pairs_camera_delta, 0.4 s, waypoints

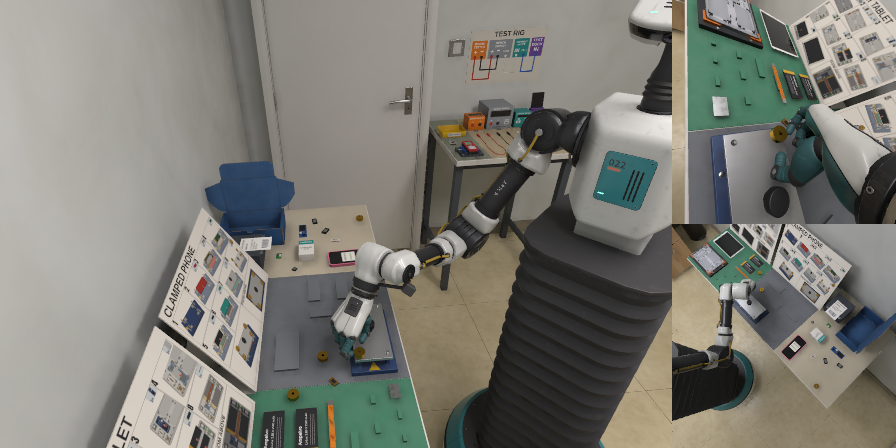R 48 298 994, 5 84 55, -59 47 -66, 17, tips 17 25 106, 17 72 108, 6 44 74, -10 40 66, -22 39 59. Base. Camera 839, -4 -84 -54

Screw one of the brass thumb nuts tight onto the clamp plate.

position x=+18 y=+16 z=-24 rotation rx=-0.2 ry=+0.2 rz=+0.0 grip=-2 thumb thumb_x=-1 thumb_y=+0 thumb_z=+0 index index_x=+0 index_y=-4 index_z=-1 middle middle_x=+0 middle_y=+0 middle_z=-1 ring ring_x=+0 ring_y=+0 ring_z=+0 little little_x=+1 little_y=+0 little_z=+0 | base forward=+0 left=+0 turn_left=-0.1
